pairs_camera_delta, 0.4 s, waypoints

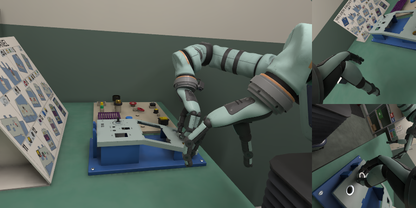R 71 76 620, -34 91 22, 33 34 -88, 13, tips 12 27 104, 20 51 105, 5 54 105. L 102 91 376, -7 95 30, 100 7 1, 81, tips 13 10 103, 17 -88 105, 3 -88 105. Base. Camera 294, 7 -95 -29

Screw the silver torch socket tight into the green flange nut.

R: position x=+0 y=+0 z=+0 rotation rx=-16.1 ry=+44.6 rz=+10.4 grip=-12 thumb thumb_x=+2 thumb_y=+17 thumb_z=-6 index index_x=-2 index_y=-7 index_z=-2 middle middle_x=+0 middle_y=-9 middle_z=-4 | L: position x=+0 y=+0 z=+0 rotation rx=-0.2 ry=-0.4 rz=-0.2 thumb thumb_x=+0 thumb_y=+1 thumb_z=+0 index index_x=+0 index_y=+0 index_z=+0 middle middle_x=+0 middle_y=+0 middle_z=+0 | base forward=+0 left=+0 turn_left=+0.0
